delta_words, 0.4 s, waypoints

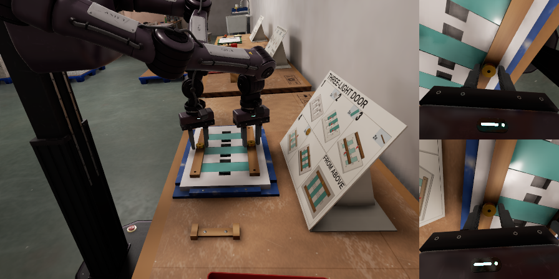R 103 443 801, -1 100 0, -97 -1 -24, 37. L -75 442 814, 0 100 0, -97 0 -25, 37. Base. Camera 489, -4 46 88, 100 9 0

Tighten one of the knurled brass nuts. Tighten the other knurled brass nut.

R left 1 ccw 53 L right 0 ccw 53 B500500500
